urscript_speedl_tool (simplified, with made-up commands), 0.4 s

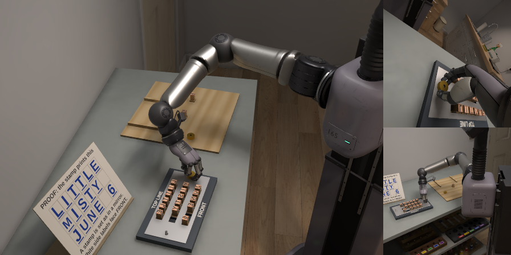R -4 899 960, 0 100 1, 76 0 -65, 19, tips 12 25 104, 21 56 105, 6 56 105, -8 34 49. Base. Camera 935, 0 61 80, 100 0 0

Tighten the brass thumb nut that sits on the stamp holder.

speedl(in_tool([0.005, 0.000, 0.000, 0.00, 0.00, 2.02]), a=5)
rq_move(243)
set_thumb([0.000, 0.000, 0.000])
set_index([0.000, 0.000, 0.000])
set_middle([0.000, -0.002, -0.001])
set_ring([0.000, 0.002, -0.002])
set_base([0.000, 0.000, 0.000])
